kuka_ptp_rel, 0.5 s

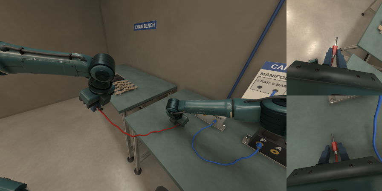R joints 93 18 -114 84 -113 80 -64, 567 -142 16, 36 -35 -86, -70 -72 0, 28. L joints 130 45 -115 121 95 -103 135, 402 263 219, 18 47 -86, 93 -37 -1, 14. Torso joints 372. Base. Camera 118 14 473, 84 14 -52, 16 -99 0

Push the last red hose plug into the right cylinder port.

R: PTP_REL {A1 -0.11, A2 0.36, A3 -0.24, A4 0.46, A5 -0.36, A6 -0.44, A7 -0.13}
R: GRIP(0.4)
L: PTP_REL {A1 -0.03, A2 -0.06, A3 0.00, A4 -0.06, A5 0.01, A6 0.00, A7 -0.01}
L: GRIP(0.4)
